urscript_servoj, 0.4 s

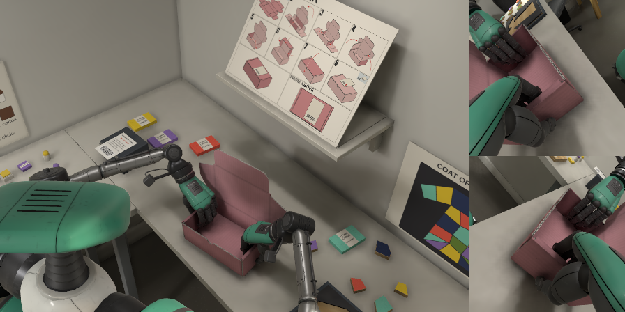R joints 59 39 -52 88 91 -77 -58, 511 -109 836, 1 0 -100, -5 100 0, 9, tips 17 35 123, 20 61 126, 4 58 125, -12 55 121, -27 56 108. L joints 67 36 -62 76 100 -76 -71, 531 102 824, 0 -4 -100, 17 98 -4, 3, tips 16 -41 122, 20 -59 124, 4 -58 124, -12 -58 120, -28 -57 109. Torso joints 222. Base. Camera -201 -534 1972, 60 42 -68, 57 -82 0
servoj([1.0379, 0.6809, -0.9125, 1.5293, 1.5853, -1.3429, -1.0109]) # right
rq_move(230) # right
set_thumb([0.017, 0.035, 0.123]) # right
set_index([0.020, 0.061, 0.126]) # right
set_middle([0.004, 0.058, 0.125]) # right
set_ring([-0.012, 0.055, 0.121]) # right
set_little([-0.027, 0.056, 0.108]) # right
servoj([1.1720, 0.6206, -1.0758, 1.3226, 1.7484, -1.3322, -1.2358]) # left
rq_move(247) # left
set_thumb([0.016, -0.041, 0.122]) # left
set_index([0.020, -0.059, 0.124]) # left
set_middle([0.004, -0.058, 0.124]) # left
set_ring([-0.012, -0.058, 0.120]) # left
set_little([-0.028, -0.057, 0.109]) # left
set_torso([0.222])
set_base([0.000, 0.000, 0.0000])

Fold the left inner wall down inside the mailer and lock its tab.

servoj([1.0534, 0.6885, -0.9010, 1.5546, 1.5835, -1.3513, -0.9603]) # right
rq_move(142) # right
set_thumb([0.015, 0.015, 0.124]) # right
set_index([0.020, 0.074, 0.126]) # right
set_middle([0.004, 0.074, 0.126]) # right
set_ring([-0.012, 0.071, 0.121]) # right
set_little([-0.029, 0.075, 0.109]) # right
servoj([1.1878, 0.6059, -1.1040, 1.3233, 1.7019, -1.3360, -1.2026]) # left
rq_move(255) # left
set_thumb([0.020, -0.073, 0.103]) # left
set_index([0.019, -0.040, 0.115]) # left
set_middle([0.004, -0.047, 0.119]) # left
set_ring([-0.012, -0.056, 0.119]) # left
set_little([-0.028, -0.056, 0.108]) # left
